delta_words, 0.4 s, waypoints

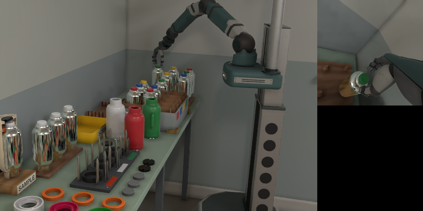R 16 473 2686, 0 100 1, -59 -1 81, 52, tips 15 13 124, 24 80 126, 7 80 125. Base. Camera 689, 1 27 96, 100 -4 0

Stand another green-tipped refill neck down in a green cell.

R left 1 down 6 away 1 tipaway 0 close 9t500505500i500495500m500495500 B500500500
